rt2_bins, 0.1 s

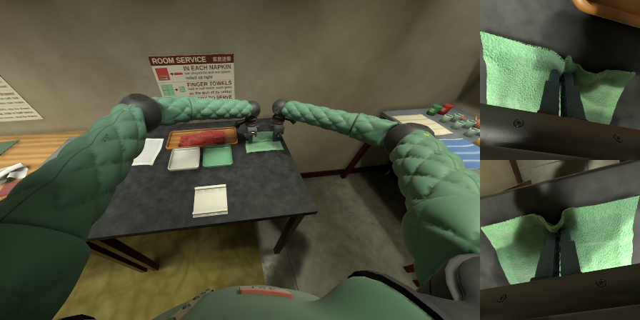R 883 -316 816, 0 0 -100, -100 -1 0, 4. L 882 -166 816, 1 0 -100, 100 1 1, 5. Base. Head -7 46. Camera 147 -15 1439, 68 -8 -73, -12 -99 0

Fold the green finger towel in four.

0 128 128 133 128 128 128 255 128 128 133 128 128 128 255 128 128 128 128 128
